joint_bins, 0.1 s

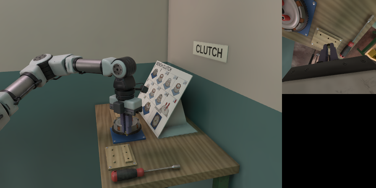R joints -47 109 81 110 69 91 -83, 681 -90 111, 0 0 -100, 32 -95 0, 9. Torso joints 570. Base. Camera 345 -682 464, 53 79 -31, 82 -57 -2

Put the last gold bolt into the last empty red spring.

122 129 128 121 127 130 129 0 128 128 128 128
